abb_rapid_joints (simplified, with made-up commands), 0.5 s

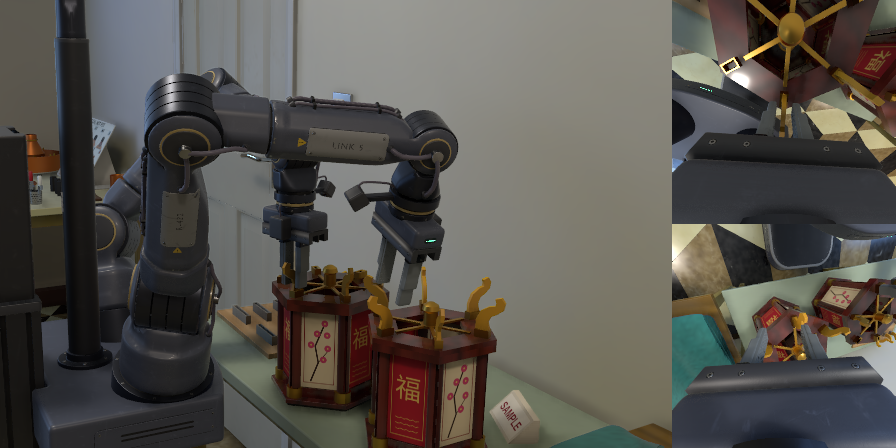R joints -64 -16 -80 92 -19 89 -15, 321 -408 292, 0 29 -96, 1 96 29, 48. L joints -28 47 47 91 -40 79 -73, 297 -135 232, 1 0 -100, 34 -94 0, 22. Torso joints 446. Base. Camera -312 -1381 642, 47 85 -22, 88 -48 2
T_ROB_R: MoveAbsJ [-63.9,-16.3,-79.8,92.5,-18.9,89.5,-15.1], v10, fine, tool0;
T_ROB_R: g_MoveTo 48.0;
T_ROB_L: MoveAbsJ [-27.9,46.9,47.3,91.4,-40.3,79.3,-73.2], v10, fine, tool0;
T_ROB_L: g_MoveTo 21.5;
Set_torso [446.2];
Set_base [0.0,0.0,0.0];

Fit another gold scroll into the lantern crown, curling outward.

T_ROB_R: MoveAbsJ [-63.8,-16.3,-79.7,92.5,-18.9,89.4,-15.1], v10, fine, tool0;
T_ROB_L: MoveAbsJ [-28.5,45.2,48.1,89.1,-39.1,82.3,-74.2], v20, fine, tool0;
T_ROB_L: g_MoveTo 25.5;
Set_base [0.0,-0.1,0.0];
